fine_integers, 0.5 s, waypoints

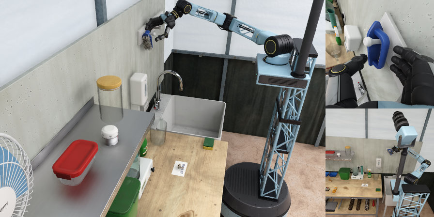R 869 124 642, 61 55 -57, 79 -42 44, 67, tips 0 -47 176, 30 45 178, 0 43 178, -30 43 178. Camera 338 2002 1238, 20 -83 -51, -97 -25 2
86928,12402,64230,-21597,-16389,-14178,6671,0,-4660,17590,3034,4472,17839,0,4341,17832,-3034,4330,17820

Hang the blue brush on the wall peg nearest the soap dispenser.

87001,12346,64216,-21594,-16395,-14183,8454,0,-5279,17584,3034,5216,17828,0,5533,17725,-3034,5533,17716
